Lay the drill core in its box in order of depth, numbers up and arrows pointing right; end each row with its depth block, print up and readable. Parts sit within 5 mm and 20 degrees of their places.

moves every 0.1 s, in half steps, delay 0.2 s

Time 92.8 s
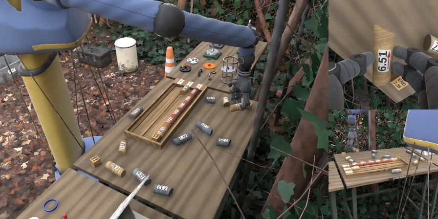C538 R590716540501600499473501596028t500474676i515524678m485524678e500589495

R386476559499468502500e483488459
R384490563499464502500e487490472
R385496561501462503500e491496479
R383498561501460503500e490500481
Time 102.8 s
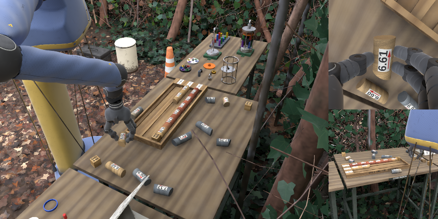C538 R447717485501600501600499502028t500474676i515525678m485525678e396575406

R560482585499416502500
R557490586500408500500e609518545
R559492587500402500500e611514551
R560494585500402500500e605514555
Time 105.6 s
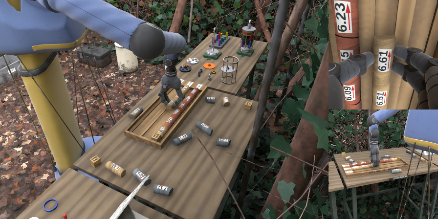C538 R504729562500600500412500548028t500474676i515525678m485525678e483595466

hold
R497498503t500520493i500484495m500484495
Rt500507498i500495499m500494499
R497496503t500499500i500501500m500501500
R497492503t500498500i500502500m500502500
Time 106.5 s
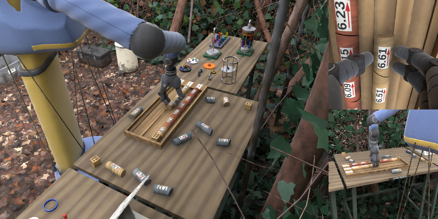C538 R504726562500600500412500548034t500471676i515528678m485528678e483595466

R453444420500516500500i500501500e443464419
R440464398499526502500e420474399
R435480390499540502500e407482396
R434488387500550500500e393486398
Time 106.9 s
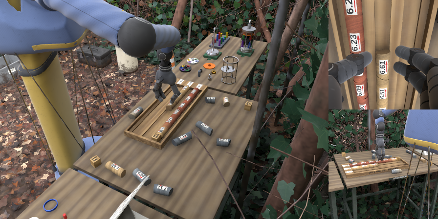C538 R496714549501600500417501555038t500469676i515529678m485530678e476586454

R435494390500554500500e387488404
R435498390499556502500e382488411
R435498390499558502500e374484414
R435498390500556500500e369478423
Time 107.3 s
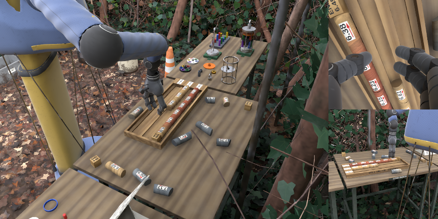C538 R482712524501600500443500582038t500469676i515530678m485530678e454583432

R435498388500556500500
R435498390500556500500
R433496389499556502500
R434496387499558502500
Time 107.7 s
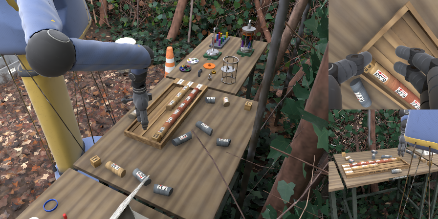C538 R468713499501600501483500599038t500469676i515530678m485530678e425578415

R437500391498558499500
R435502388498558499500
R437508395500552500500
R442516403500546500500
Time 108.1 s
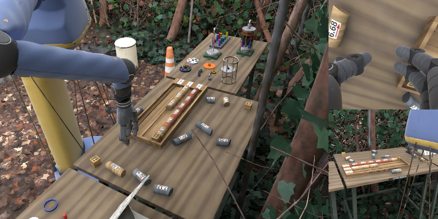C538 R454713474500600500527500596038t500469676i515530678m485530678e394572405

R453526420498536499500
R466530442498524499500
R480530469500512500500
R490526488
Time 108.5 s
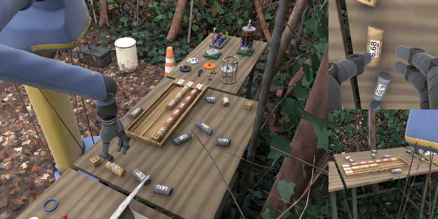C538 R443718454500600500556500583038t500469676i515530678m485530678e373566403

R494514498
hold
hold
hold
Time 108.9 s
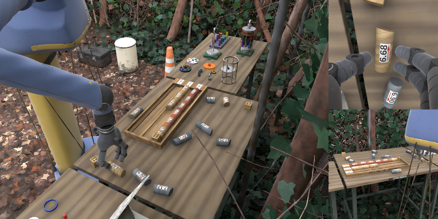C538 R441723451500600500559500581038t500469676i515530678m485530678e371566403

R499496502
hold
R501496503
hold
R499496502
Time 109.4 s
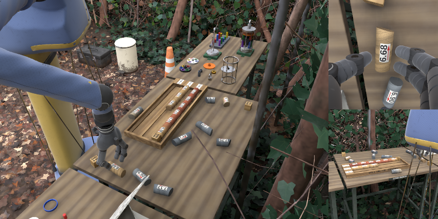C538 R441723451500600500559500581038t500469676i515530678m485530678e371566403

hold
hold
R499508502
R500518500500502500500
R500528500
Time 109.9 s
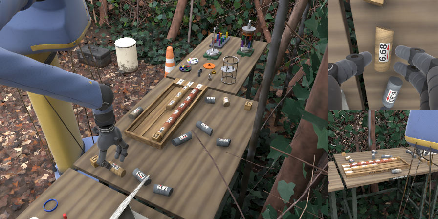C538 R441723451500600500559500581038t500469676i515530678m485530678e371566403

R499536502
R497530503
R497518501
R497506501
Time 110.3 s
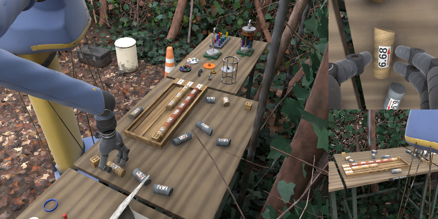C538 R441730451500600500559500580038t500469676i515530678m485530678e376569403

hold
hold
Rt500507501i500495500m500495500
Rt500509501
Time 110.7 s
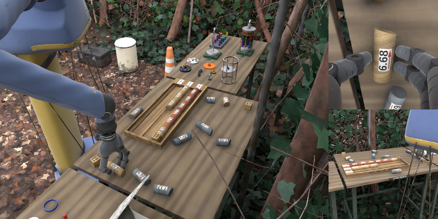C538 R441732451500600500559500580038t500469676i515530678m485530678e377570403

Rt500504500i500495500m500495500
Rt500504498i500496499m500496499
Rt500514494i500488496m500488496
Rt500524490i500482493m500481493
R499488504t500527488i500479492m500479492
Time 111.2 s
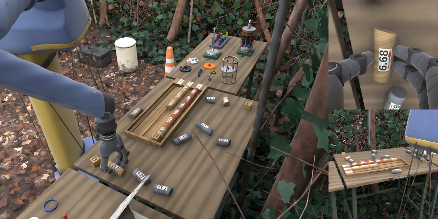C538 R441732451500600500559500580032t500473677i515527678m485527679e377570403

R499470504i500479493m500479493
R501444509t500527489
R506416517
R522412543498492499500
